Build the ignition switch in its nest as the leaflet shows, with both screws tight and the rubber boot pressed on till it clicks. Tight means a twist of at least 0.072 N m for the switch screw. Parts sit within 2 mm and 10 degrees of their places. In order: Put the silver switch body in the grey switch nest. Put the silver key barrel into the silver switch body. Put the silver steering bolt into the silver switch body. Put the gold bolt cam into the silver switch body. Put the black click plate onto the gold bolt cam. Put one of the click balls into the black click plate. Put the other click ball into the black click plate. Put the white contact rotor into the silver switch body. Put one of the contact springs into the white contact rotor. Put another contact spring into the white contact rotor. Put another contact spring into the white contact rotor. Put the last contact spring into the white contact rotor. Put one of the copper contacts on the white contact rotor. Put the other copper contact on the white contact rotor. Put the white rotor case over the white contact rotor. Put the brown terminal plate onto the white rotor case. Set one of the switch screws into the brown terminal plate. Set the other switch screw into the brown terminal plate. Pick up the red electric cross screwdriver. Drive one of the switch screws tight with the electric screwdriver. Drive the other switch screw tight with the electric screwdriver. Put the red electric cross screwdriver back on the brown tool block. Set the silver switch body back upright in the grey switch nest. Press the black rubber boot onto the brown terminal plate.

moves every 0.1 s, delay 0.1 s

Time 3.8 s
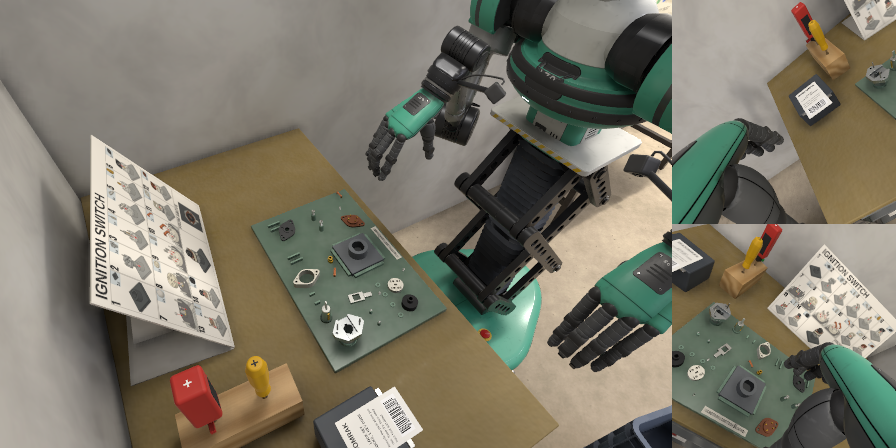C548 R529627402500600500413499451096t515488623i521606624m504606625r487607622l472604602e570645462 L580622313501600500587499550096t515512623i520394624m504403625r487398622l472397603e660629344

Li495500500m502554456r502561465l506557491
Lm502532458r503546448l507557463
Lm501511475l504530455
Lr501503482l500506469
Lm500501495l500500491
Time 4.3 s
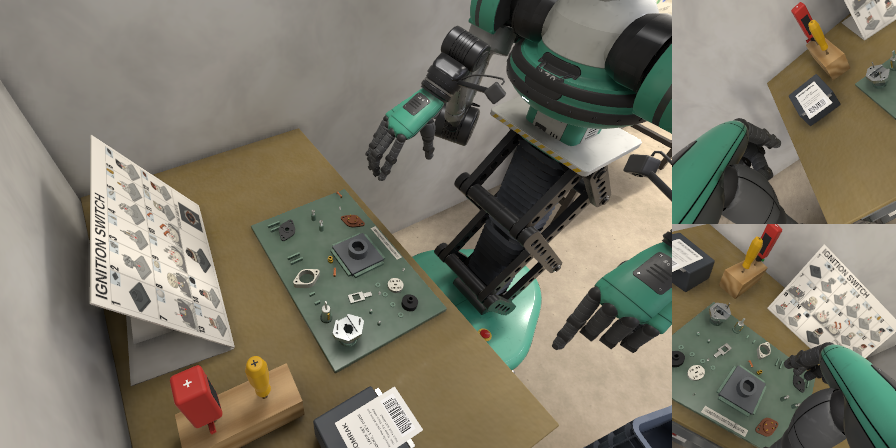C548 R529627402500600500413499451096t515488623i521606624m504606625r487607622l472604602e570645462 L580622313501600500587499550071t515512623i515396624m506456578r490461570l478461564e660629344

Lr500499496l501500496
Ri499500500m500496500
Ri497500500m500476497r500484501l500495502 Lr500500498
Ri496500500m501450480r500456492l502471507 Lr500500499
Ri495500500m502446456r502439465l506443491
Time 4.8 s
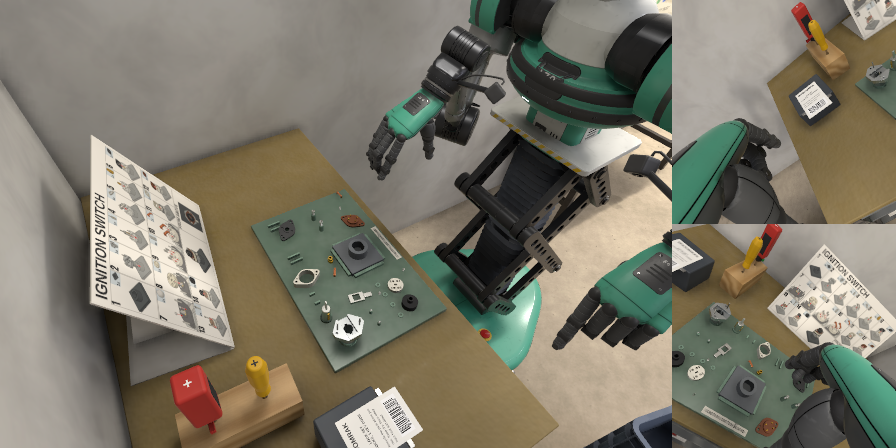C548 R529627402500600500413499451088t515488623i518605624m504577620r487585622l472593607e570645462 L580622313501600500587499550071t515512623i515396624m506456574r490460567l479461560e660629344

Rm502468458r503455448l507443463
Rm501489475l504470455
Rl500494469
Rm500499495l500500491
Rr500500496l501500496
